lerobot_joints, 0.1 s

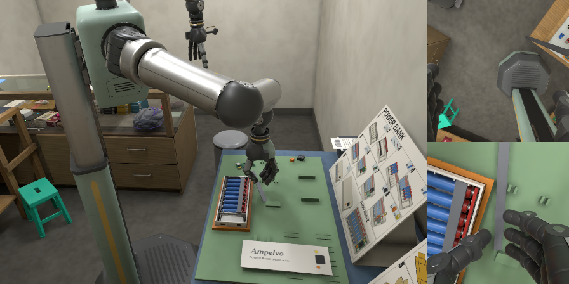R joints 71 63 -93 117 -75 -16 146, 407 -308 64, 0 1 -100, 100 -8 0, 14, tips 0 -17 145, 23 15 147, 0 15 147, -23 15 147. L joints -28 133 30 130 -61 25 -113, 415 298 302, 0 0 -100, 0 -100 0, 126, tips 0 76 145, 23 -74 147, 0 -74 147, -23 -74 147. Torso joints 796. Base. Camera 0 -1123 735, 26 83 -50, 94 -34 -7
{"right_j1.pos": 70.9, "right_j2.pos": 62.9, "right_j3.pos": -93.0, "right_j4.pos": 116.6, "right_j5.pos": -75.4, "right_j6.pos": -16.4, "right_j7.pos": 146.4, "right_grip.pos": 11, "right_thumb_x.pos": 0.0, "right_thumb_y.pos": -16.8, "right_thumb_z.pos": 144.8, "right_index_x.pos": 23.0, "right_index_y.pos": 14.9, "right_index_z.pos": 146.7, "right_middle_x.pos": 0.0, "right_middle_y.pos": 15.1, "right_middle_z.pos": 146.9, "right_ring_x.pos": -23.0, "right_ring_y.pos": 14.9, "right_ring_z.pos": 146.6, "left_j1.pos": -27.5, "left_j2.pos": 132.8, "left_j3.pos": 30.1, "left_j4.pos": 129.6, "left_j5.pos": -60.9, "left_j6.pos": 24.6, "left_j7.pos": -112.5, "left_grip.pos": 100, "left_thumb_x.pos": 0.0, "left_thumb_y.pos": 75.7, "left_thumb_z.pos": 144.9, "left_index_x.pos": 23.0, "left_index_y.pos": -74.1, "left_index_z.pos": 146.5, "left_middle_x.pos": 0.0, "left_middle_y.pos": -74.1, "left_middle_z.pos": 146.5, "left_ring_x.pos": -23.0, "left_ring_y.pos": -74.1, "left_ring_z.pos": 146.5, "t1.pos": 795.9, "forward.pos": 0.0, "left.pos": 0.0, "turn_left.pos": 0.0}

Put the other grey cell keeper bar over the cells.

{"right_j1.pos": 70.5, "right_j2.pos": 62.1, "right_j3.pos": -92.2, "right_j4.pos": 115.7, "right_j5.pos": -75.7, "right_j6.pos": -16.4, "right_j7.pos": 153.3, "right_grip.pos": 11, "right_thumb_x.pos": 0.0, "right_thumb_y.pos": -17.1, "right_thumb_z.pos": 145.2, "right_index_x.pos": 23.0, "right_index_y.pos": 15.1, "right_index_z.pos": 147.2, "right_middle_x.pos": 0.0, "right_middle_y.pos": 15.4, "right_middle_z.pos": 147.0, "right_ring_x.pos": -23.0, "right_ring_y.pos": 14.6, "right_ring_z.pos": 147.0, "left_j1.pos": -27.5, "left_j2.pos": 132.7, "left_j3.pos": 30.1, "left_j4.pos": 129.7, "left_j5.pos": -60.9, "left_j6.pos": 24.6, "left_j7.pos": -112.5, "left_grip.pos": 100, "left_thumb_x.pos": 0.0, "left_thumb_y.pos": 75.7, "left_thumb_z.pos": 144.9, "left_index_x.pos": 23.0, "left_index_y.pos": -74.1, "left_index_z.pos": 146.5, "left_middle_x.pos": 0.0, "left_middle_y.pos": -74.1, "left_middle_z.pos": 146.5, "left_ring_x.pos": -23.0, "left_ring_y.pos": -74.1, "left_ring_z.pos": 146.5, "t1.pos": 795.9, "forward.pos": 0.1, "left.pos": 0.1, "turn_left.pos": 0.0}
